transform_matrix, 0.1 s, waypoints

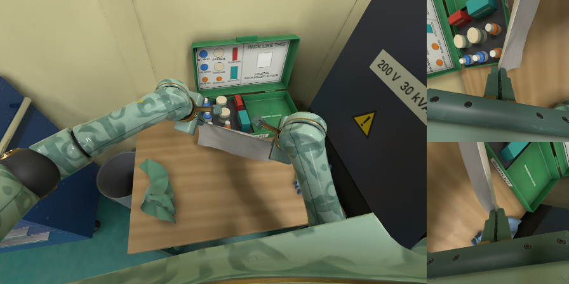R 388 -261 176, 47 -18 -86, 74 -45 50, 2. L 519 -53 173, 38 -32 -87, -74 45 -49, 3. Base. Head -11 56. Camera 111 -14 660, 55 -11 -83, -20 -98 0
right matrix: 0.481 0.740 0.469 0.388 0.873 -0.454 -0.179 -0.261 0.080 0.496 -0.865 0.176; gripper: 0.002
left matrix: -0.550 -0.744 0.380 0.519 -0.832 0.451 -0.323 -0.053 0.069 -0.494 -0.867 0.173; gripper: 0.003
base: 0.000 0.000 0.000
head: -0.199 0.980

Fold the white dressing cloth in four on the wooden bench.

right matrix: 0.510 0.726 0.461 0.388 0.857 -0.476 -0.198 -0.262 0.076 0.496 -0.865 0.177; gripper: 0.000
left matrix: -0.572 -0.730 0.374 0.525 -0.818 0.469 -0.334 -0.056 0.068 -0.497 -0.865 0.175; gripper: 0.005
base: 0.000 0.000 0.001
head: -0.182 0.978
